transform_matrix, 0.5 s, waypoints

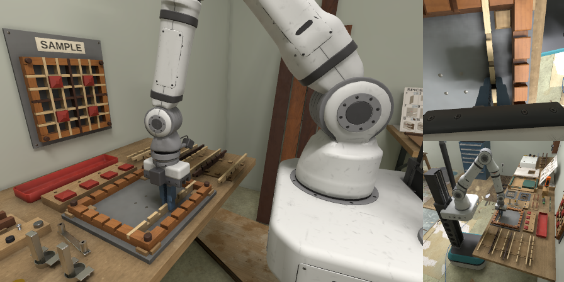R 431 49 23, 0 0 -100, -99 14 0, 9. Base. Camera 163 481 361, 31 -90 -31, -94 -33 1
matrix: -0.142 -0.990 0.003 0.431 -0.990 0.142 0.001 0.049 -0.001 -0.003 -1.000 0.023; gripper: 0.009
base: 0.000 0.000 0.000

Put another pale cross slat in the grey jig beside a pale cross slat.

matrix: -0.141 -0.990 0.001 0.432 -0.990 0.141 0.001 0.049 -0.001 -0.001 -1.000 0.034; gripper: 0.016
